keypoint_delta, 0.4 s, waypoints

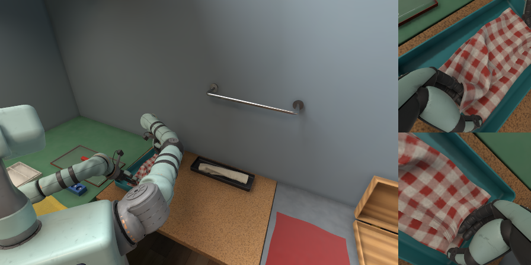R -156 707 850, 67 63 -39, -44 76 48, 23, tips 13 21 104, 18 58 105, 3 57 105. L -250 708 660, 89 45 -4, 36 -76 -54, 24, tips 13 -21 104, 17 -58 105, 3 -57 105. Base. Camera 1559, 2 55 84, 100 -4 0

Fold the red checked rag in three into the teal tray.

R512493506498504502502497497t500501500i500500500m500501500 L500493484498504501501497497t500499500i500501500m500499500 B500500500
